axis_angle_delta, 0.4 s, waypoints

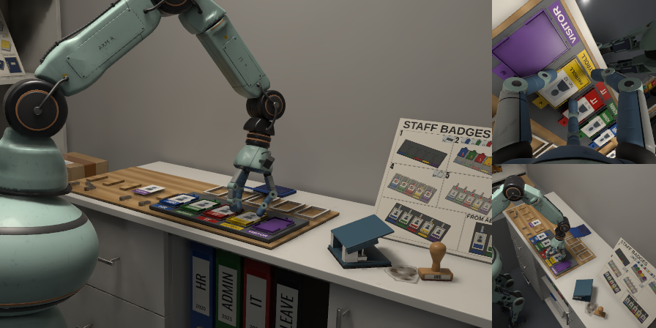R 357 -255 56, -32 -1 -95, -43 89 13, 63, tips 0 -38 147, 33 19 147, -37 19 147. Base. Camera -708 -1054 477, 78 58 -23, 60 -80 2

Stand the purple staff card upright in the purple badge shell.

position: 0.4 4.0 2.4; rotation: 1.00 -0.08 0.03 0.5; gripper: 6.1; thumb: 0.0 0.0 0.0; index: 0.0 0.0 0.0; middle: 0.3 0.0 0.0
